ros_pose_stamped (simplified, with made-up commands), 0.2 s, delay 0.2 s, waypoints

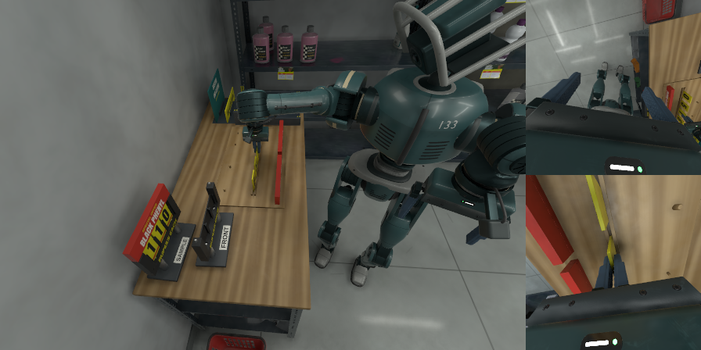R 93 -547 82, 0 -1 -100, 42 -91 0, 5. L 409 79 419, 0 0 -100, 0 -100 0, 110. Base. Camera 772 -80 863, -54 -36 -76, -50 87 -5
right_pose: {position: {x: 0.0933, y: -0.5472, z: 0.0820}, orientation: {x: 0.976, y: 0.216, z: -0.003, w: 0.003}}
right_gripper: {position: 0.0052}
left_pose: {position: {x: 0.4092, y: 0.0787, z: 0.4188}, orientation: {x: 1.000, y: 0.001, z: 0.000, w: 0.000}}
left_gripper: {position: 0.1100}
base: {forward: 0.0000, left: 0.0000, turn_left: 0.000}

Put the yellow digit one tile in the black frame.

right_pose: {position: {x: 0.0942, y: -0.5467, z: 0.0970}, orientation: {x: 0.976, y: 0.216, z: -0.003, w: 0.003}}
right_gripper: {position: 0.0000}
left_pose: {position: {x: 0.4093, y: 0.0788, z: 0.4185}, orientation: {x: 1.000, y: 0.001, z: 0.000, w: 0.000}}
base: {forward: -0.0002, left: -0.0002, turn_left: 0.000}
